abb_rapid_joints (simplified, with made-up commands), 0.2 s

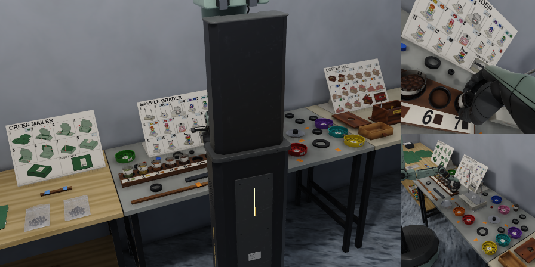R joints 6 -10 103 -3 -56 5, 509 -30 56, 0 0 -100, 99 -16 0, 40, tips 19 24 149, 31 81 150, 8 84 150, -13 51 68. Torso joints 738. Base. Camera -1153 386 957, 88 -20 -42, -25 -97 -6
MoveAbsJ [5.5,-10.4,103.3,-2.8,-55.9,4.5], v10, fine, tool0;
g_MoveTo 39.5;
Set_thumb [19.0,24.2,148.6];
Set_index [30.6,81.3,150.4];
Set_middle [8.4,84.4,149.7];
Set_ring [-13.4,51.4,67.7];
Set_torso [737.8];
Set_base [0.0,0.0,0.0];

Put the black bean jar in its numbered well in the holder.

MoveAbsJ [5.5,-10.4,103.3,-2.7,-56.0,4.5], v10, fine, tool0;
g_MoveTo 24.4;
Set_thumb [20.4,36.2,146.7];
Set_index [30.1,76.1,149.0];
Set_middle [8.3,78.5,148.2];
Set_ring [-13.4,51.4,67.6];
